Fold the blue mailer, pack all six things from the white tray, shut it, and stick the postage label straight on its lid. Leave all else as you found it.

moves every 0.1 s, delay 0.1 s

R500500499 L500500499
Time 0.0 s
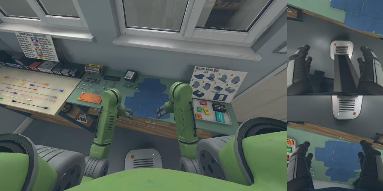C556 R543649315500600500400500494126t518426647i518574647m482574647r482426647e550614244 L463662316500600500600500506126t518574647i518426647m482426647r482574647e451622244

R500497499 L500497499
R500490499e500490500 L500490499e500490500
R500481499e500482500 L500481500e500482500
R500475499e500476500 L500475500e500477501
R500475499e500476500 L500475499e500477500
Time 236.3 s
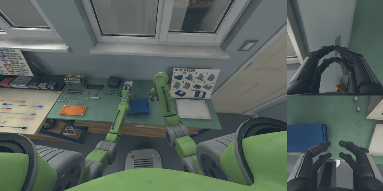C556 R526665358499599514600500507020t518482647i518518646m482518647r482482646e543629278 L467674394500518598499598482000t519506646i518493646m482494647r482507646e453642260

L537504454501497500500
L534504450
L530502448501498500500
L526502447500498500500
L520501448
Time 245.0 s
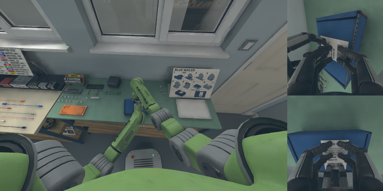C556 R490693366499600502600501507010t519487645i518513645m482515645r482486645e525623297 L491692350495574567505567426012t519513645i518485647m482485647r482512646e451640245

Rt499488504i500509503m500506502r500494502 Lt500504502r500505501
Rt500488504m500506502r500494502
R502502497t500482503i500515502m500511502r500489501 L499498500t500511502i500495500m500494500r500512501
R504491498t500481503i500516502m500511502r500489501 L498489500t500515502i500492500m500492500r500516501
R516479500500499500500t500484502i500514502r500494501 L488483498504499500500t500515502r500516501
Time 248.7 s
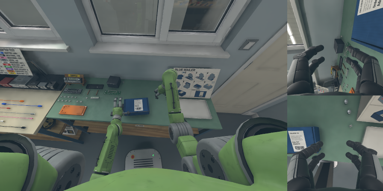C556 R539663362499599514600500507059t518462647i518537647m482538647r482462647e547626280 L453670351494526596502597474060t518538647i518462647m482463647r482538647e447638216

done
